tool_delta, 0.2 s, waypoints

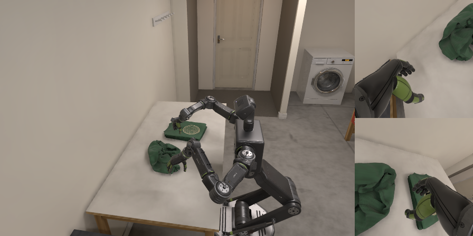R -60 1025 1625, 0 100 0, -54 0 84, 58, tips 15 11 124, 21 84 125, 4 84 125, -13 84 122, -27 86 109. L -56 999 1137, 0 100 -1, 98 0 -19, 70, tips 15 -5 125, 20 -90 125, 4 -89 125, -12 -90 121, -27 -91 109. Base. Camera 1201, -3 49 87, 100 6 0

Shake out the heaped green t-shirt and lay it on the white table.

R511493516500500515494t500506500i500496500m500498500r500498500l500499500 L500500500500500500501t500500500i500500500m500500500r500500500l500499500 B500500500
